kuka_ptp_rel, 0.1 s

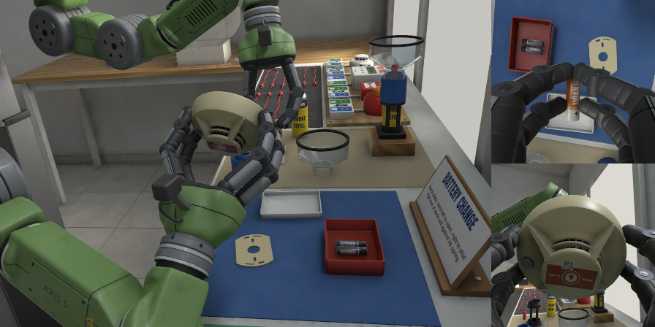R joints 14 24 0 55 -107 134 126, 539 -100 282, 3 82 57, 100 -5 2, 83, tips 20 -51 147, 18 49 146, -18 49 147, -18 -52 147. L joints -4 -16 85 51 68 -134 79, 536 86 222, 19 -32 -93, -94 -32 -8, 0, tips 18 6 146, 18 -7 146, -18 -13 146, -18 13 146. Torso joints 744. Base. Camera 747 -548 465, -36 83 -43, 93 36 -9

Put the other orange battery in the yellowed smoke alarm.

R: GRIP(68.7)
L: PTP_REL {A1 0.49, A2 1.60, A3 -0.57, A4 -0.91, A5 3.81, A6 -0.87, A7 -5.87}
